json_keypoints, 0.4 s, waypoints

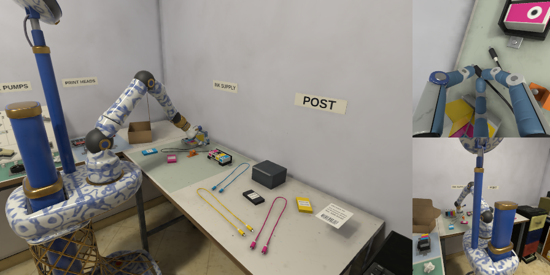R 673 67 52, 64 -32 -70, -70 13 -70, 10, tips 0 -21 147, 9 4 144, -8 4 143. Base. Camera -138 -1014 602, 56 74 -36, 80 -60 0
{"arm": {"points": [595.7, 105.7, 135.5, 683.1, 65.0, 62.4, 662.0, 69.1, 41.1], "thumb": [0.0, -20.7, 146.8], "index": [9.2, 3.9, 143.9], "middle": [-7.8, 3.5, 143.5]}, "base": [0.0, 0.0, 0.000]}

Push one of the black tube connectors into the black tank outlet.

{"arm": {"points": [561.9, 114.3, 150.5, 649.7, 84.1, 73.8, 634.9, 77.6, 62.0], "index": [-2.9, 3.7, 138.3], "middle": [5.5, 1.7, 136.2]}, "base": [-0.1, 0.0, 0.000]}
